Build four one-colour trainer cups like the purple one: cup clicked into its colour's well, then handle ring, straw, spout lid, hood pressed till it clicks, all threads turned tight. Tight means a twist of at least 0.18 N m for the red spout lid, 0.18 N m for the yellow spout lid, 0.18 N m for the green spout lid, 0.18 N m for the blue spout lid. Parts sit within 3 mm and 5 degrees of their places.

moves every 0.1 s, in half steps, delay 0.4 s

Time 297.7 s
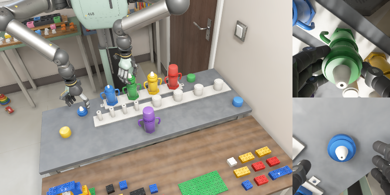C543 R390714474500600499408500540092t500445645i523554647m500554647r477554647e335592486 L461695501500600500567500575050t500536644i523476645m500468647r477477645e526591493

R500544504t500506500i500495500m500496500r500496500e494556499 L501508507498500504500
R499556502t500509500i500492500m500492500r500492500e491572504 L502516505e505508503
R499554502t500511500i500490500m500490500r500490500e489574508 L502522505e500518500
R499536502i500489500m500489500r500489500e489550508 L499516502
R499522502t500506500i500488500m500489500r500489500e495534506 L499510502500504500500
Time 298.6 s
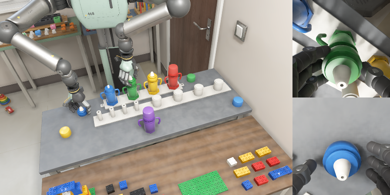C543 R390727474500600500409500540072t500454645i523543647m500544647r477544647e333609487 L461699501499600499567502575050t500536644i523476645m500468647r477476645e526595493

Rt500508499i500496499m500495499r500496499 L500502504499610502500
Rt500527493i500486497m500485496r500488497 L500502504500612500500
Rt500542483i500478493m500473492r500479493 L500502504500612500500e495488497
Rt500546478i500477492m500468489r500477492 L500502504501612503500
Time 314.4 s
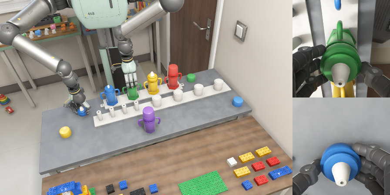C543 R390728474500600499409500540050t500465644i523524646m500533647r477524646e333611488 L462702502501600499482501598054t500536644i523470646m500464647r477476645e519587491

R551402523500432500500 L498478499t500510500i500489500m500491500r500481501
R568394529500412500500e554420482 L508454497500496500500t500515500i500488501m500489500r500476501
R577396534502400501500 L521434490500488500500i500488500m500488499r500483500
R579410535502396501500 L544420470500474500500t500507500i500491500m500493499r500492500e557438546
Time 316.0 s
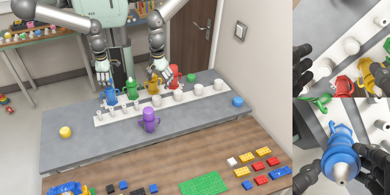C543 R432691492500600501494501400050t500465644i523524646m500533647r477524646e369580481 L504678469499600500411499545085t500552645i523450647m500449646r477450646e551576517

R496498503 L500500500
hold
hold
hold
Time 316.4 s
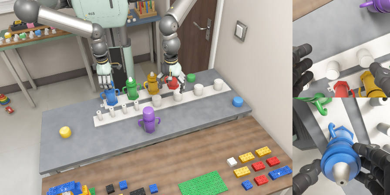C543 R432695492501600500495500400050t500465644i523524646m500533647r477524646e370583481 L516680459500600500402500519085t500552645i523450647m500449646r477450646e552578517

hold
R497498501 L496498503
hold
R496498503
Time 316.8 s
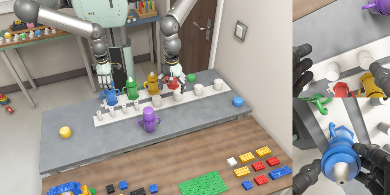C543 R432695492501600500495500400050t500465644i523524646m500533647r477524646e370583481 L517680459500600499402500518085t500552645i523450647m500449646r477450646e552578517

L496498503
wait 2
R496504503496500500500 L505498503500490500500t500503500i500497500m500498500r500497500
R495510502491500500500 L513496504500474500500
R496516503 L531496509500448500500i500498500
R498518504 L547498513500422500500t500501500
R498516504t500545481m500462484r500476492 L560498514500404500500
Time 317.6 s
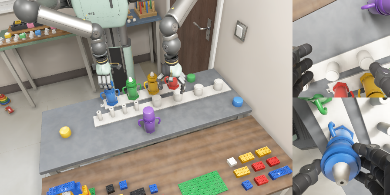C543 R431695492501600500495500400050t500465644i523524646m500533647r477524646e370583481 L517680459500600499401500517085t500552645i523450647m500449646r477450646e552578517

R498512504500504500500 L566498515500394500500e523514530
R497506501500526500500 L568498516501390498500
R496500503500554500500 L568496516501388498500
R496500503500584500500 L568498516500386500500
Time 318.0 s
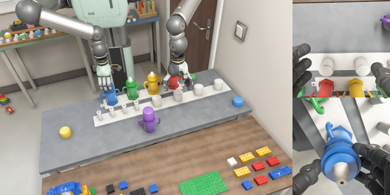C543 R431699492500600496495496400050t500465644i523524646m500533647r477524646e371585481 L525680461499600499404499471089t500554645i523447647m500448646r477447646e556581521

R496502503500602500500 L569498514498390499500
R498502504500612500500 L569498514501390498500e513510522
R498500504502614501500 L566496515501388498500e511510519
R498502504503612499500 L566496515501388498500e509508518
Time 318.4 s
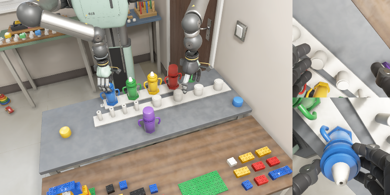C543 R431700492500600497467497406050t500464645i523524646m500532647r477523646e371587480 L541680464499600500459500409089t500554645i523447647m500448646r477447646e562584529

R498502504500614500500 L568498516501388498500
R498500504502616501500e489522499 L568496516499388497500
R498502504502614501500t500547480r500478492e494502499 L568498516499388497500
R498502504500614500500e494500499 L568498516500390500500
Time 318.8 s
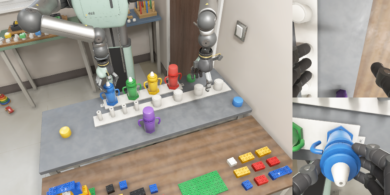C543 R431700492498600500408498462050t500464645i523524645m500532647r477523646e369593479 L556680467499600500542500409089t500554645i523447647m500448646r477447646e566588536

R498502504502614501500 L568498516500390500500
R499502502503616499500 L567506513501388498500
R499502502503616499500e491506500 L568524516501386498500e497510492
R499502502502614501500 L566550515499388497500e495524484
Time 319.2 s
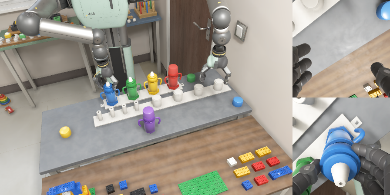C543 R431700492499600502411498546050t500464645i523523645m500532646r477523646e367597479 L572680470499600500596501472089t500554645i523447647m500448646r477447646e568591540

R499502502502612501500e492514503 L568576516499390497500e493542479
R499502502503616499500 L570596517501388498500e487552462
R499502502503614499500e496502500 L567600513501390498500e479556449
R497502501503616499500 L560600514499396497500e472566448
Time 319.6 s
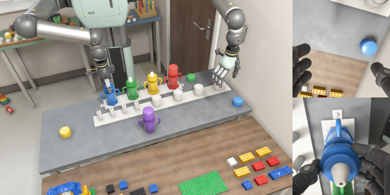C543 R431700492502600504479497598050t500464645i523523645m500532646r477523646e363600479 L588684473499600500584501554089t500554645i523447647m500448646r477447646e568592541

R499502502503612499500 L552584513497412496500
R497502501503614499500e500502500 L537560512499438497500
R497502501504616497500e500498500 L517532506498466499500
R496502503502614496500e502508501 L505510503498484499500
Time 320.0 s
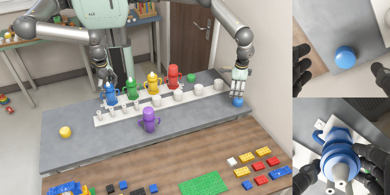C543 R431700492505600501561496579050t500464645i523523645m500532646r477523646e361601480 L603706476499600501515499599089t500554645i523447647m500448646r477447646e566603533

R496502503501614498500e507498499
R496502503503614499500e507500499
R496502503501610498500e503506499
R496502503499590497500e510492498
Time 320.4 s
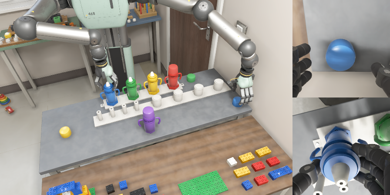C543 R431700492505600499600495504050t500464645i523523645m500532647r477523646e361602480 L611717477499600500474500597089t500554645i523447647m500448646r477447646e559615525

R496502503499564497500
R496502503501534498500
R496500503501512498500
hold
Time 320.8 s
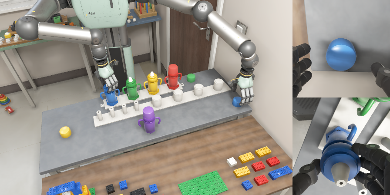C543 R431700492503600496570495429050t500464645i523523645m500532646r477523646e363602479 L611717477499600500474500596089t500554645i523447647m500448646r477447646e559616524

hold
hold
hold
L495496506
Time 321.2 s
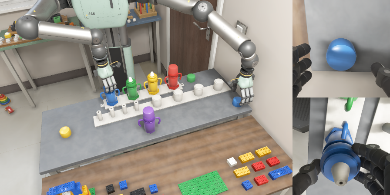C543 R431700492503600497552496415050t500464645i523523645m500532646r477523646e363601479 L611717477500600500474500596089t500554645i523447647m500448646r477447646e559616524

hold
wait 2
Rt500526493i500487496m500480494r500488496 L496510504t500496500i500504500m500504500r500505500
Rt500501500i500499500m500499500r500499500 L494526504t500492500i500507500m500508500r500508500
R498502504498498499500t500499500i500501500m500501500r500501500 L494534504t500489500i500510500m500511500r500511500
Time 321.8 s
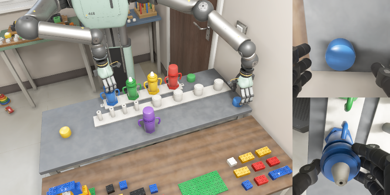C543 R431700492503600497552496415050t500464645i523523645m500532646r477523646e363601479 L611717477500600500474500596089t500554645i523447647m500448646r477447646e559615525

L495532502t500490500i500511500m500511500r500511500
Rt500499500r500501500 L496522503t500493500i500512500m500512500r500512500
R496500503500494500500i500501500m500501500 L496512504t500495500i500512500m500512500r500512500
R496498503500472500500t500496500i500505500m500504500r500505500e504486500 Lt500495500i500512500m500512500r500512500
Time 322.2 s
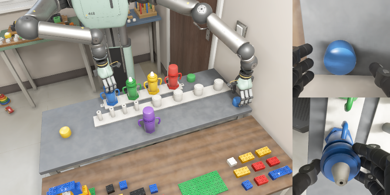C543 R431700492503600497552496415053t500463645i523525646m500533647r477524646e363601479 L611721477499600500474500596080t500550645i523452647m500452646r477452646e558618523

R496496504500444500500t500492500i500514500m500508500r500513500 L496498504t500492500i500512500m500512500r500512500
R497496505501416503500t500490500i500520500m500510500r500521500 Lt500490500i500506500m500505500r500509500
R496496503501394503500t500494500i500513501m500506500r500514500 L496496504t500501500i500505500m500499500r500504500
R497496501501386503500t500498500i500506501m500502500r500507500e509474500 Lt500492499i500504499m500505499r500502500
